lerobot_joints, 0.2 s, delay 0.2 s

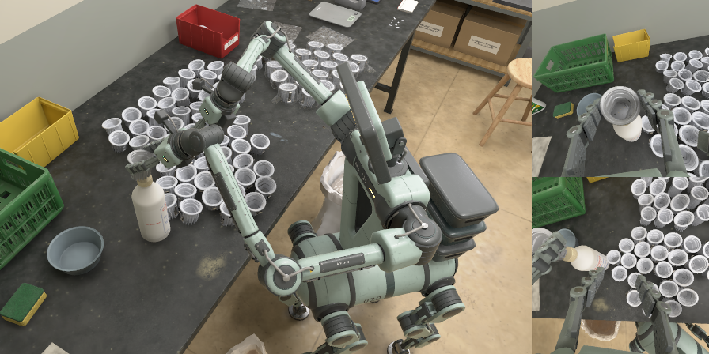R joints 132 41 -96 103 -80 102 122, 534 -185 282, 39 -18 -90, -84 -47 -27, 60. L joints 89 5 -49 79 -124 82 23, 687 -134 301, 61 -50 -61, -64 -77 0, 65. Torso joints 230. Camera 633 747 1140, -20 -65 -73, -97 26 4
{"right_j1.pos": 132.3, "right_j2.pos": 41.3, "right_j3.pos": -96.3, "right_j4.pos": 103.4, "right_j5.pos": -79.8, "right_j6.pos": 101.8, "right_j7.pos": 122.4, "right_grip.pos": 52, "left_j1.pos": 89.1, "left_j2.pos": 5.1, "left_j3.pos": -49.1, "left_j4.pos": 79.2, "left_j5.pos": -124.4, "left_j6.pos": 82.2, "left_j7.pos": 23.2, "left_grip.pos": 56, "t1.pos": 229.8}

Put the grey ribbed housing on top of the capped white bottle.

{"right_j1.pos": 132.3, "right_j2.pos": 41.3, "right_j3.pos": -96.3, "right_j4.pos": 103.4, "right_j5.pos": -79.8, "right_j6.pos": 101.8, "right_j7.pos": 122.4, "right_grip.pos": 52, "left_j1.pos": 87.3, "left_j2.pos": 5.8, "left_j3.pos": -49.9, "left_j4.pos": 81.0, "left_j5.pos": -125.3, "left_j6.pos": 81.3, "left_j7.pos": 23.9, "left_grip.pos": 52, "t1.pos": 229.8}
